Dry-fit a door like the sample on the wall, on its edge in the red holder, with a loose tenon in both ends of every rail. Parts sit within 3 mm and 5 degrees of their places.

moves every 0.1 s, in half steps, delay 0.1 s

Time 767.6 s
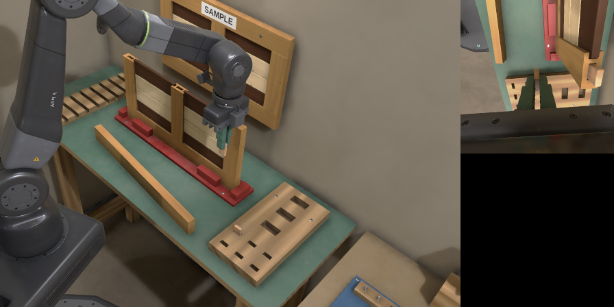C542 R515692468500600499567500574007e440585441

R445450586
R445450586
R445452586
R445454586
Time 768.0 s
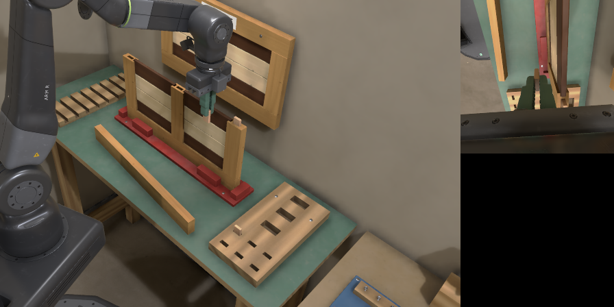C542 R502680489500600499567500574007e430583444

R445456586
R445464588
R445486588
R450510581
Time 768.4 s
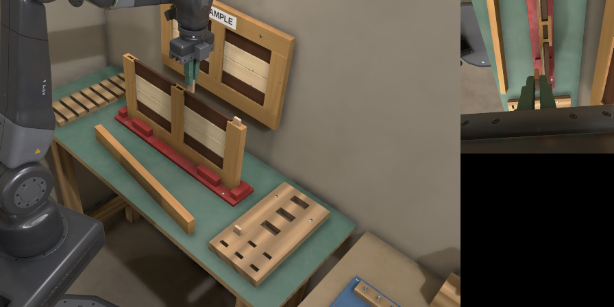C542 R491672508500600500567500574007e426584449

R467532553
R484540526
R493528505
hold
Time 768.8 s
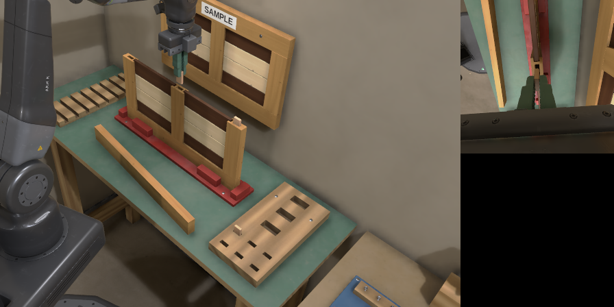C542 R485679518500600500567501574007e427585455

hold
R500498498
R500500498
R501504496
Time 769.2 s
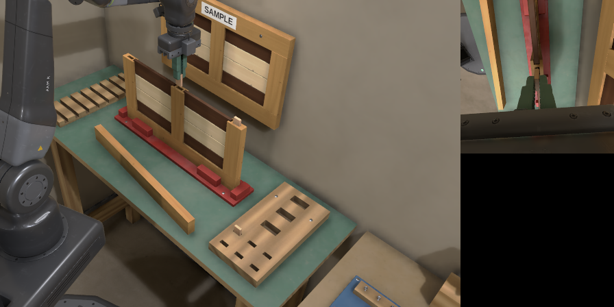C542 R485679518500600500567500574007e427585455

R501508496
R501512496
R500514498
R500520498
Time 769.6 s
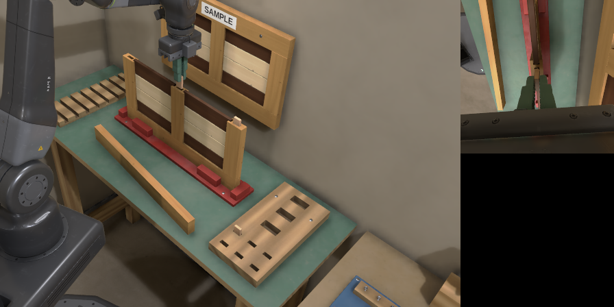C542 R485682518500600500567500574007e428586456

R498524498
R498522498
R498516500
R498508498
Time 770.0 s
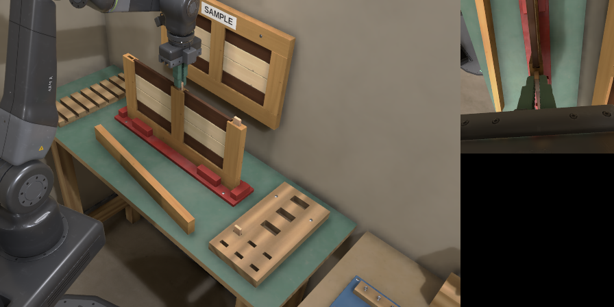C542 R485686518500600500567500574007e429586457

R498502498
hold
hold
R498502498500500500523
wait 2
